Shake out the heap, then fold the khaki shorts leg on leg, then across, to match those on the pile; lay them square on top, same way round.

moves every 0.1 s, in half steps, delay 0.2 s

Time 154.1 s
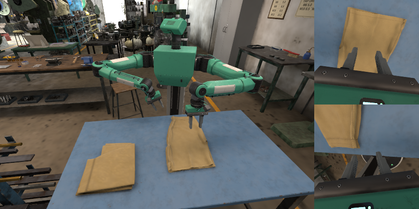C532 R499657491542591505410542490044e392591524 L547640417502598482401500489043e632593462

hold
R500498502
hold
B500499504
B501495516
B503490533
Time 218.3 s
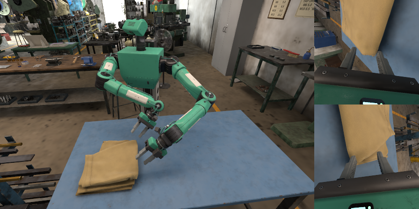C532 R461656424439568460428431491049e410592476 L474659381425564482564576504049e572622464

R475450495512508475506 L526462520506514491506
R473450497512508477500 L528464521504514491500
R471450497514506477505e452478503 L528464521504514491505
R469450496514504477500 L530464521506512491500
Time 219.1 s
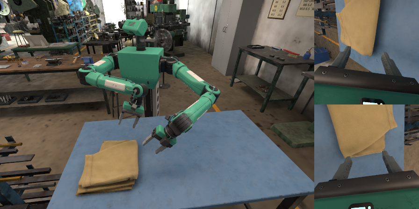C532 R449636421465591479408462488073e386585477 L486645388432573502573568497074e576612464

R452452495514504477506 L530466521504512491505
R448454493514504475500 L530468521506514491500
R448456491514504477503 L528468519506514491504
R450460493512504479500 L524472518504512491500
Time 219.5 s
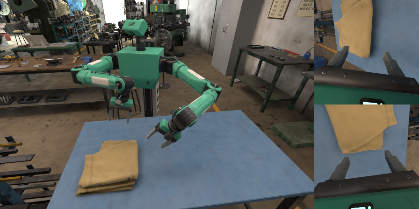C532 R439626419481598490403480488084e375584480 L493638392438577511577563492084e577608464

R456464494511502482500 L524474518505510493500
R465472496507502484500 L521480514505508495500
R471480499506502489500 L514484512503506495500
R484490501 L505490507
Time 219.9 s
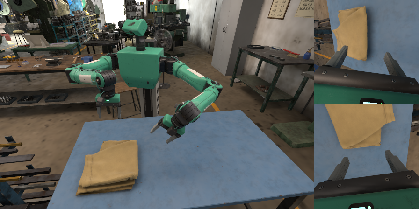C532 R430619417494600498401494488087e368584482 L498633395443580518579560489088e578604464

R492494501502500498503
R498498502500500500500
hold
hold
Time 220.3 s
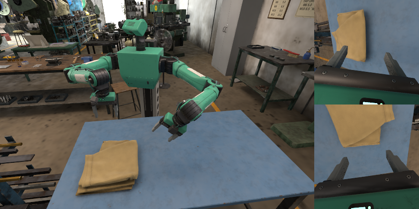C532 R428618417497600500401497489090e367584483 L499632395444581519580559488088e578604464

hold
hold
hold
hold
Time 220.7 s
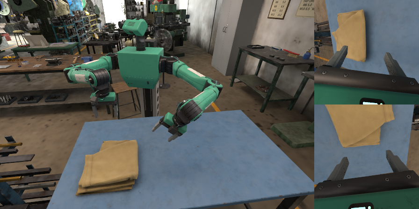C532 R428618417497600499401497489090e367584483 L499632395444581519580559488088e578604464

hold
hold
hold
hold
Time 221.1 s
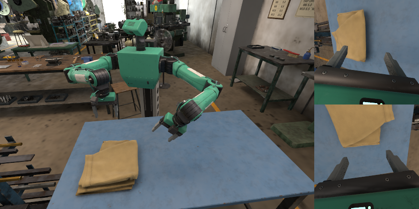C532 R428618417497600499401497489090e367584483 L499632395444581519580559488088e578604464

done
